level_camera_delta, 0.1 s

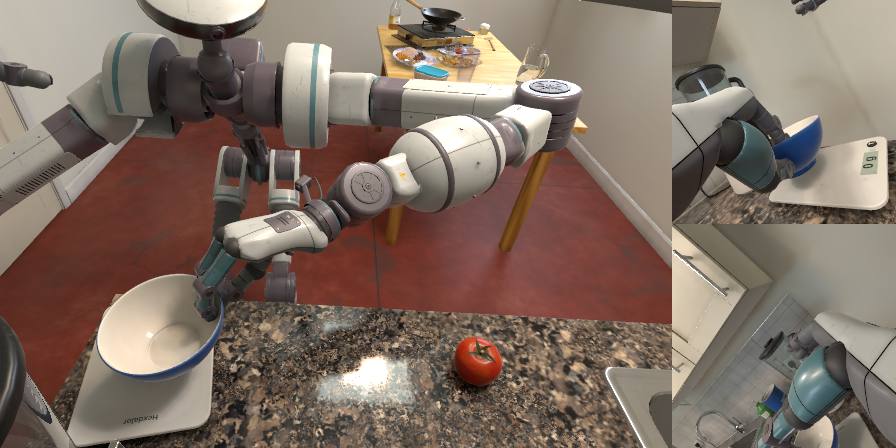R -379 185 424, 95 8 -31, -30 -11 -95, 119, tips 21 -14 152, 30 130 154, 6 130 155. L -142 437 357, -52 76 -38, 55 64 53, 0, tips 22 -47 151, 32 -66 153, 6 -69 154. Camera 1453, 3 63 77, 100 -5 0

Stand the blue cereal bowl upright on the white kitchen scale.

R500500500500500500500 L475516492500504501500t503473489i497518492m500511494
